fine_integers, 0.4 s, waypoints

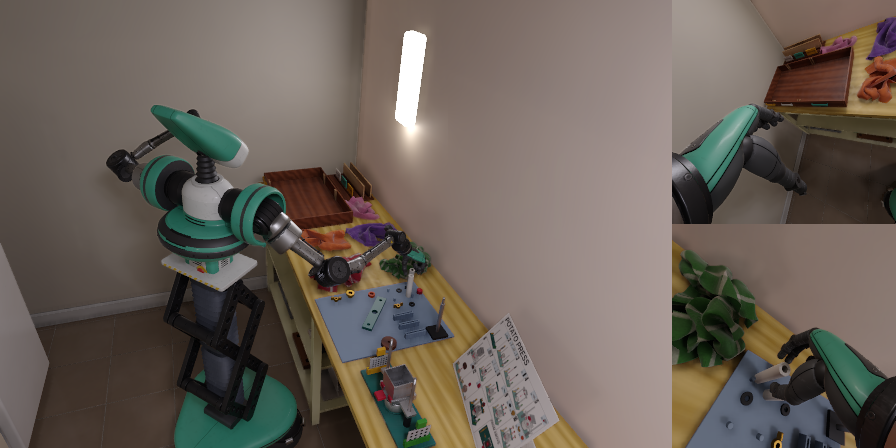R 513 -570 926, 0 0 -100, 75 -66 0, 39, tips 15 20 125, 24 74 125, 6 74 125, -10 40 66, -22 39 59. L 394 314 1250, 0 0 -100, -100 0 0, 96, tips 15 12 123, 21 -106 124, 4 -106 125, -13 -107 122, -28 -104 102. Base. Camera -960 -1010 2044, 75 41 -52, 50 -86 4
51306,-56986,92603,-28631,-12926,58,3859,1482,1993,12469,2366,7351,12547,649,7354,12508,-969,4022,6573,-2164,3887,5937,39405,31358,125006,22203,-22208,30,9600,1506,1199,12309,2111,-10566,12424,396,-10620,12530,-1255,-10691,12154,-2813,-10439,10221,0,0,0

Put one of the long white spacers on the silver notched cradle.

51294,-57005,92300,-28621,-12950,56,2908,1482,2593,12469,2366,6851,12547,649,6854,12508,-971,4031,6522,-2149,3883,5936,39388,31365,125013,22203,-22208,29,9600,1504,1199,12309,2111,-10566,12424,396,-10620,12530,-1256,-10691,12154,-2814,-10439,10221,2,9,2
